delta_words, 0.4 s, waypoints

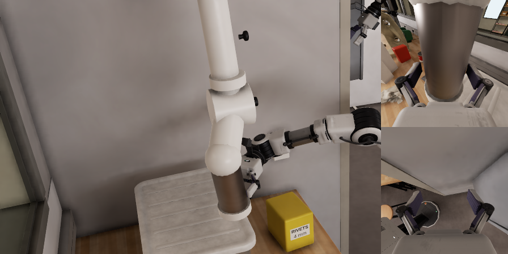R 598 681 2014, -64 76 -8, -3 7 100, 96. L 9 803 1183, -56 15 -82, -83 0 56, 96. Camera 2202, -6 44 90, 99 14 0

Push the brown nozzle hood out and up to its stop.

R right 0 tipaway 0 L left 10 down 2 near 14 tipaway 0
